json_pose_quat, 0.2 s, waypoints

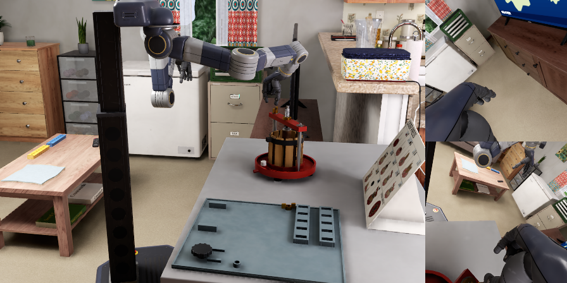R 527 -82 257, 0 0 -100, -44 90 0, 22, tips 14 21 124, 15 74 125, 6 44 74, -10 40 66, -21 39 59. L 239 450 255, 0 -9 -100, -48 -87 8, 96, tips 15 12 123, 21 -106 124, 4 -106 125, -13 -107 122, -28 -104 102. Base. Camera -35 -1899 715, 16 93 -32, 98 -17 -1
{"right": {"position": [0.527, -0.082, 0.257], "rotation": [0.002, -0.228, 0.974, 0.001], "gripper": 0.022, "thumb": [0.014, 0.021, 0.124], "index": [0.015, 0.074, 0.125], "middle": [0.006, 0.044, 0.074], "ring": [-0.010, 0.040, 0.066], "little": [-0.021, 0.039, 0.059]}, "left": {"position": [0.239, 0.450, 0.255], "rotation": [0.046, 0.968, -0.246, 0.010], "gripper": 0.096, "thumb": [0.015, 0.012, 0.123], "index": [0.021, -0.106, 0.124], "middle": [0.004, -0.106, 0.125], "ring": [-0.013, -0.107, 0.122], "little": [-0.028, -0.104, 0.102]}, "base": [0.000, 0.000, 0.000]}

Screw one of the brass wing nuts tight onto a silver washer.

{"right": {"position": [0.529, -0.107, 0.258], "gripper": 0.019, "thumb": [0.014, 0.023, 0.124], "index": [0.015, 0.071, 0.125], "middle": [0.006, 0.043, 0.074], "little": [-0.022, 0.039, 0.060]}, "left": {"position": [0.238, 0.450, 0.255]}}
